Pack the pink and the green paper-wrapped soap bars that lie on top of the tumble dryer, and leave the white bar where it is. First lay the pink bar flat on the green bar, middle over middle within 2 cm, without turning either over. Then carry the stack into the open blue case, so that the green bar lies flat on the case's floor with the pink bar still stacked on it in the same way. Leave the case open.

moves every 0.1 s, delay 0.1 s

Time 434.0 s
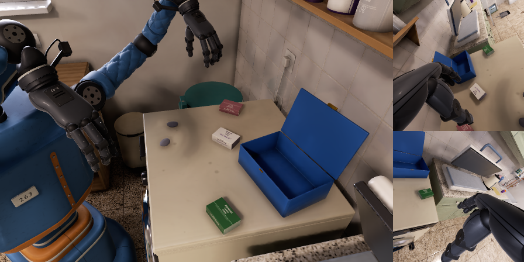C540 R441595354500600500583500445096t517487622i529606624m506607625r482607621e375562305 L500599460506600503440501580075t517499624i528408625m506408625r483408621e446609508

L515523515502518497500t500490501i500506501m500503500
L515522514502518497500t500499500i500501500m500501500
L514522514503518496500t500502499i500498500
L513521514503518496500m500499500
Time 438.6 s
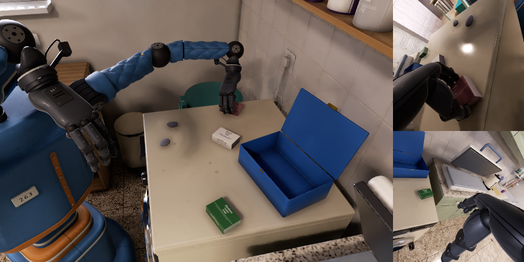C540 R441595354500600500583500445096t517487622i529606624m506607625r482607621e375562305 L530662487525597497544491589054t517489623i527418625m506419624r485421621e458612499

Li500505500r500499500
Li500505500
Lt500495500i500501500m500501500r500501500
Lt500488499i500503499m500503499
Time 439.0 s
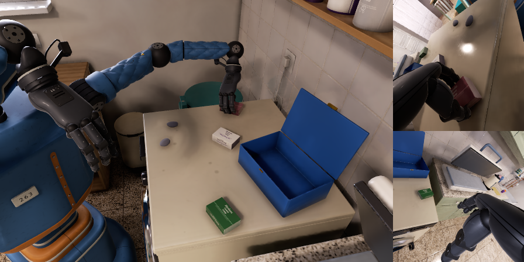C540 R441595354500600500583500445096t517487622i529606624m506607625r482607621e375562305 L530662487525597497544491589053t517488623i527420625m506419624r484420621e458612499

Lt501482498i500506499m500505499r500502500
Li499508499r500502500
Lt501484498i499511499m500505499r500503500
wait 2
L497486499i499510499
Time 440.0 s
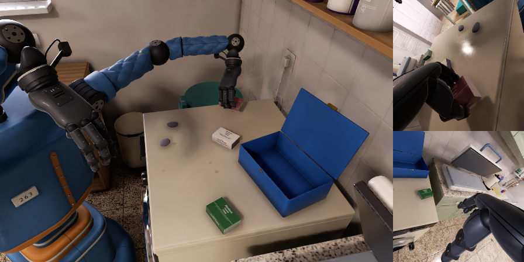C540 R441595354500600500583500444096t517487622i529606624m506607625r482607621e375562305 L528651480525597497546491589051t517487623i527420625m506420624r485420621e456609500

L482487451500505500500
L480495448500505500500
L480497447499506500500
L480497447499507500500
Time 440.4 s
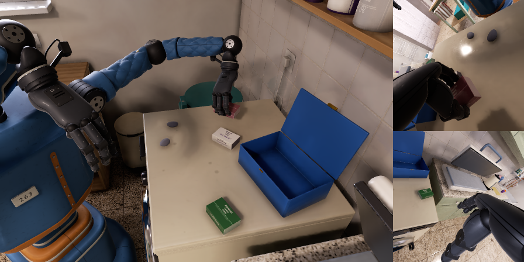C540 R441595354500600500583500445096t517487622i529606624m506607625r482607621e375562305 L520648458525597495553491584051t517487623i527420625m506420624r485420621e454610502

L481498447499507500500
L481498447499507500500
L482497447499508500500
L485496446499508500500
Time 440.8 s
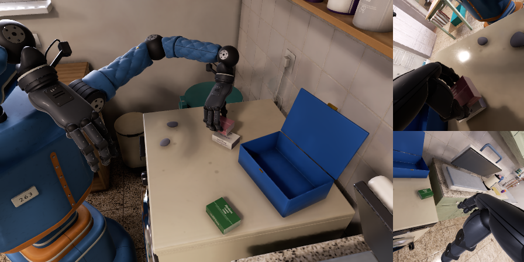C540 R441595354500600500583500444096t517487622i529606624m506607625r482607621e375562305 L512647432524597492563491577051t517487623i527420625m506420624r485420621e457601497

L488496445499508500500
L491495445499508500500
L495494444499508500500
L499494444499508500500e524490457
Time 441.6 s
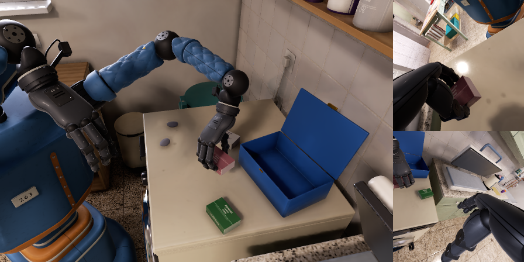C540 R441595354500600500583500444096t517487622i529606624m506607625r482607621e375562305 L511643384522597487579491561051t517487623i527420625m506420624r485420621e473591464

L502493445499506500500e517513449
L502496447499505499500e514513447
L502498452499504499500e510513449
Re502502499 L501506465500503500500e506513461
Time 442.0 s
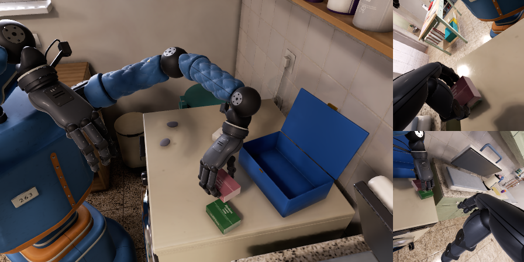C540 R441595354500600500583500445096t517487622i529606624m506607625r482607621e375562305 L512643362520597485583491555051t517487623i527420625m506420624r485420621e479596442

L500512479e504514475
L499507491
L498501498499500499500
hold
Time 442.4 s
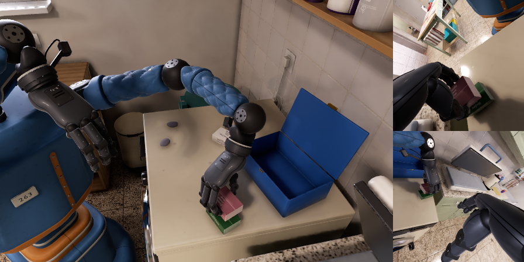C540 R441595354500600500583500445096t517487622i529606624m506607625r482607621e375561305 L512646359520597485583491555051t517487623i527420625m506420624r485420621e480599437

hold
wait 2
L499498501
L500498502
hold
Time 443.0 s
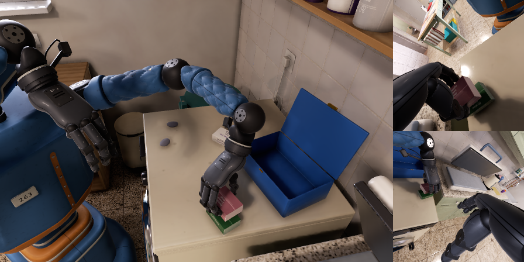C540 R441595354500600500583500444096t517487622i529606624m506607625r482607621e375561305 L512646359520597485583491555051t517487623i527420625m506420624r485420621e480599437

hold
hold
L498506500
L498513500
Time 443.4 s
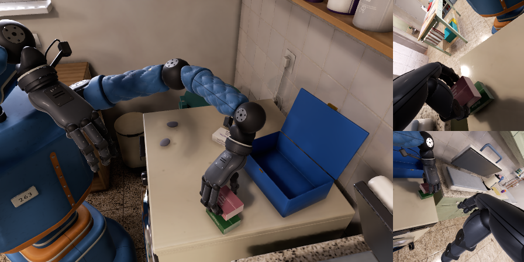C540 R441595354500600500583500445096t517487622i529606624m506607625r482607621e375561305 L512647359520597484583491555051t517487623i527420625m506420624r485420621e480599437

L498516500
L498515500500501500500
L498513500
L498509500t501488499i499507499m500503500
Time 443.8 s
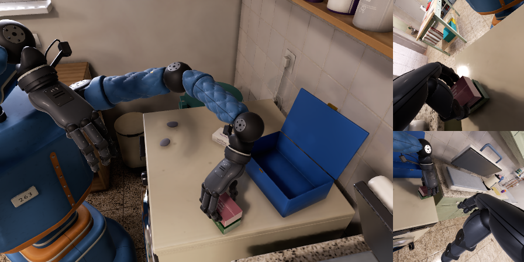C540 R441595354500600500583500445096t517487622i529606624m506607625r482607621e375561305 L512654359520597484584491554051t517487623i527420625m506420624r485420621e481603438

Lt500496500i500502500m500501500r500501500
Lt500501500i500499500m500499500r500499500
L499499500t500501500i500499500r500498500
Lt500501500i500498500m500498500r500498500
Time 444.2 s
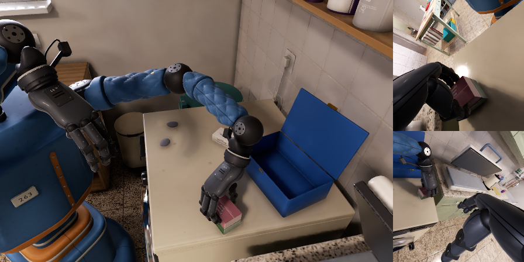C540 R441595354500600500583500445096t517487622i529606624m506607625r482607621e375561305 L512655359520597484584491554054t517489623i527419625m506419624r484419621e481603438

Lt500502500i500498500m500497500r500497500
Lt500506500i501494500m500494500r499493500
Lt500510500i501491500m500491500r499490500
Lt500508500
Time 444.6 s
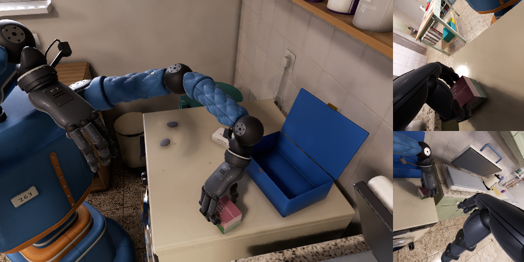C540 R441595354500600500583500445096t517487622i529606624m506607625r482607621e375561305 L512656359520597484584491554065t517494623i527412625m506412624r484412621e481603438

Lt500504500
hold
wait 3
L499505500501500503500
L498511499502501506500e504521486
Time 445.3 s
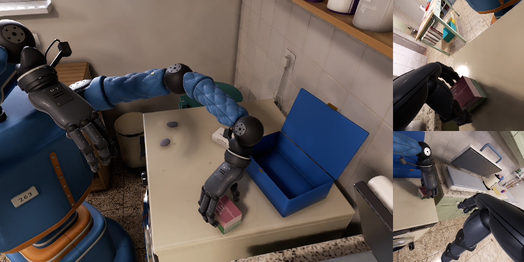C540 R441595354500600500583500445096t517487622i529606624m506607625r482607621e375561305 L512656359520597484584492554073t517498623i528409625m506409624r483408621e481604437

L499512499502500506500e506532487
L500507501501499504500
L499501502
hold
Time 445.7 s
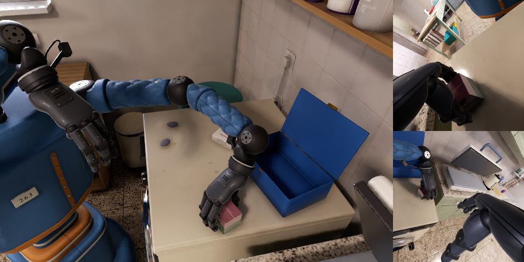C540 R441595354500600500583500445096t517487622i529606624m506607625r482607621e375562305 L513661359512598487584497554073t517498623i528409625m506408624r483408621e483612435

hold
hold
hold
hold
L497501503499501501500
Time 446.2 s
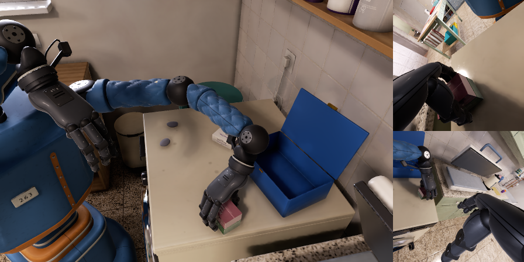C540 R441595354500600500583500445096t517487622i529606624m506607625r482607621e375562305 L512660359512598487584497554073t517498623i528409625m506408624r483408621e483612435

L496504505
L496505505499501501500
L497504504499500501500e500501502
L497501502499500500500
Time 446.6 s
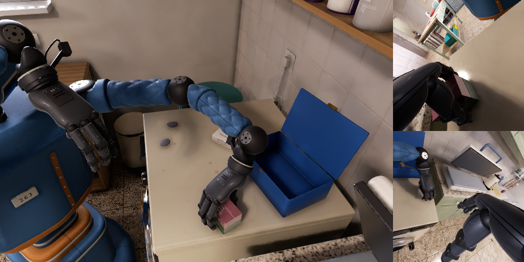C540 R441595354500600500583500444096t517487622i529606624m506607625r482607621e375562305 L511663361510598485585499553073t517498623i528409625m506408624r483408621e483613438

hold
hold
L499499500t500496500i500503500m500503500r500502500
Lt500494500i499505500m500505500r500504500
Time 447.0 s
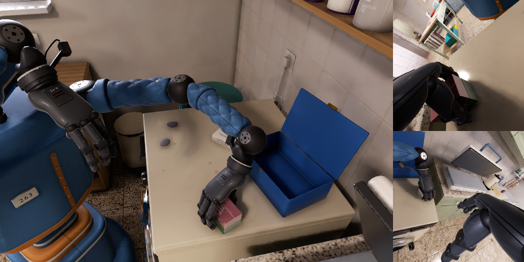C540 R441595354500600500583500445096t517487622i529606624m506607625r482607621e375562305 L511663361511598484585499553072t517498623i528409625m506409624r483409621e483613438

Lt500494500i499505500m500505500
Lt500495500i499505500m500505500r500504500
Lt500495500i500505500m500505500r500504500
Lt500495500i500505500m500505500r500504500
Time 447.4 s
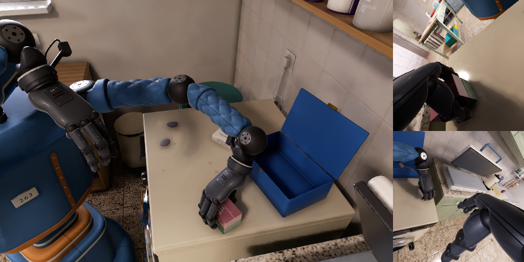C540 R441595354500600500583500445096t517487622i529606624m506607625r482607621e375562305 L511663361510598484585499553059t517491623i527416625m506416624r484414621e483613438

Lt500496500i500505500m500505500r500505500
Lt500496500i500505500m500505500r500505500
Lt500501500i500501500m500500501r500505500
Lt500494500i500502500m500501500r501506500
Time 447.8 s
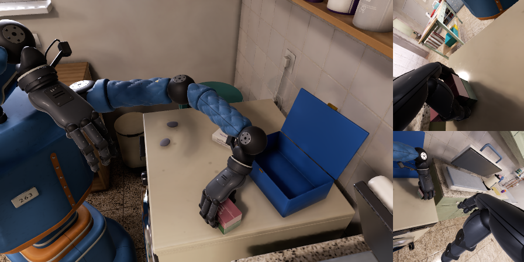C540 R441595354500600500583500445096t517487622i529606624m506607625r482607621e375562305 L511663361510598484585499553053t517489624i527420625m506420625r484420621e483613438

Lt501487499i500505499m500502499
Lt501483498i499508499m500504499r500502499
Lr500503499
Lt501483498i499509499m500505499
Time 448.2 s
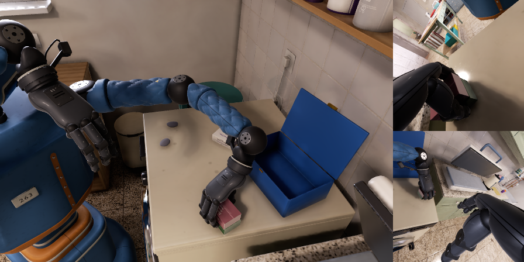C540 R441595354500600500583500445096t517487622i529606624m506607625r482607621e375562305 L511663361511598484585499553050t517487623i527420624m506420624r484420621e483613438

Lr500503500
hold
hold
L498488500
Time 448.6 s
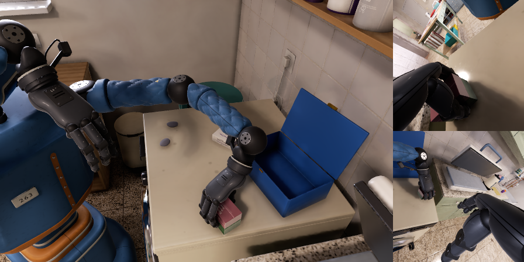C540 R441595354500600500583500445096t517487622i529606624m506607625r482607621e375562305 L511663361510598485585499553050t517487623i527420624m506420624r485420621e483613438

L499477501
L501466502
L504461505500498500500
L510463508500491500500
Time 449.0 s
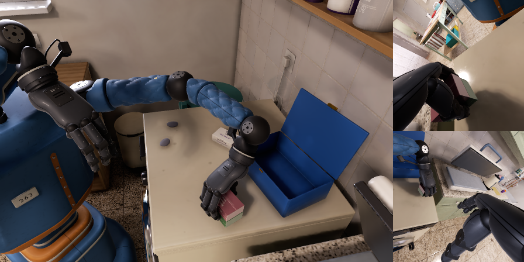C540 R441595354500600500583500445096t517487622i529606624m506607625r482607621e375562305 L513651362511598485584499554050t517487624i527420624m506420624r485421621e482607437

L514469511500485500500
L516477514500482500500
L516482514499482500500
L516486513499482500500
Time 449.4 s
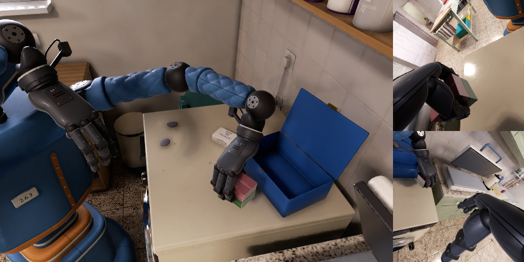C540 R441595354500600500583500445096t517487622i529606624m506607625r482607621e375562305 L520641368514598487568500573050t517487624i527420624m506420624r485421621e481603443

L516488512500481500500
L516489512500481499500
L515491512500482499500
L515491513500482500500
